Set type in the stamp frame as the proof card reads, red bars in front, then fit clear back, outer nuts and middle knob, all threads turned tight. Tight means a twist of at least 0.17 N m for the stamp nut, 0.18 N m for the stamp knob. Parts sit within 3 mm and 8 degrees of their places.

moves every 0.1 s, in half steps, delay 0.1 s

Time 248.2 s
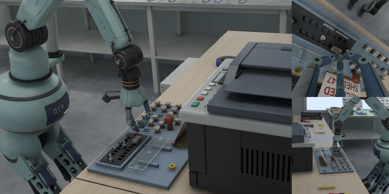C525 R475682588501600504543496590015t500487646i515508647m485508647e435548617

R482536467
R494532485
R498520495
R500508500
hold
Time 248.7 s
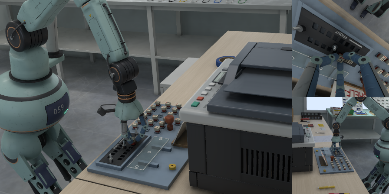C525 R472689581501600504543496590015t500487646i515508647m485508646e436553610

hold
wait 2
R500500500502500501500
R501500498504496505500
R501502498506496506500
R503508499
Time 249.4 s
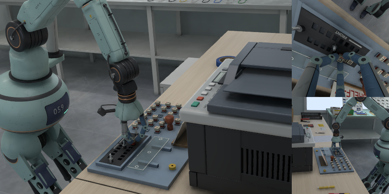C525 R471689581499600505542496590015t500487646i515508647m485508646e436554610

R501510498
R500510500
R500508500
hold
hold
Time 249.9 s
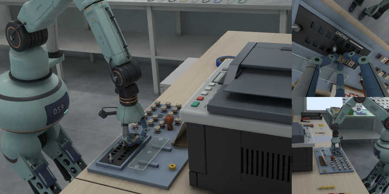C525 R472691581498600507542495591015t500487646i515508647m485508646e437556609

Rt500503499i489498496m510497496
hold
Rt500502499i495499498m505499498
Rt500500499i500499500m501500500
Rt500498500i502501500m498501500
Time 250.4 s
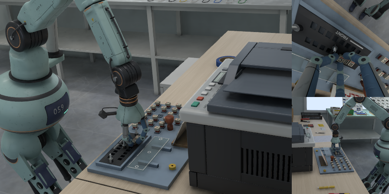C525 R472691581498600506542495591016t500486646i515508647m485508647e437556609

Rt500496500i504502500m497502500
Rt500496500m497502499
hold
Rt500497501m499501500
hold
R500498500t500498501
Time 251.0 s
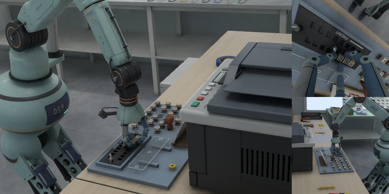C525 R472691581498600506542495591026t500481646i519510647m481511646e437556609

R500496500
R500488500t500499500
R501476503
R504466518
R509462542
